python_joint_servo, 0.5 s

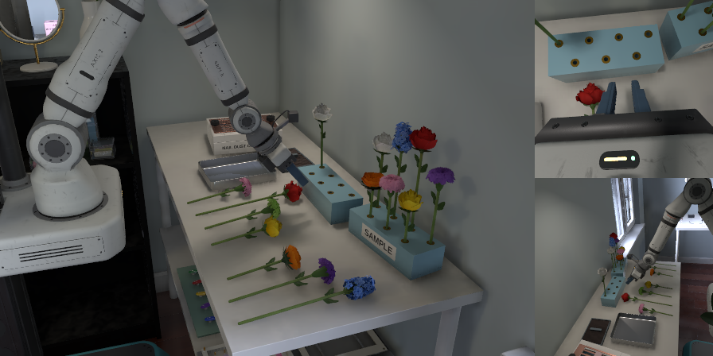R joints 3 28 127 3 -13 -7, 610 -31 99, 62 -4 -78, 0 -100 5, 23. Torso joints 466. Camera 207 -1132 660, 25 87 -43, 96 -28 -1
arm.servo_j([0.052, 0.485, 2.215, 0.050, -0.228, -0.123])
arm.gripper.move(0.023)
torso.move(0.466)

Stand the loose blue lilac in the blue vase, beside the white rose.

arm.servo_j([0.292, 0.471, 2.069, 0.063, 0.328, -0.386])
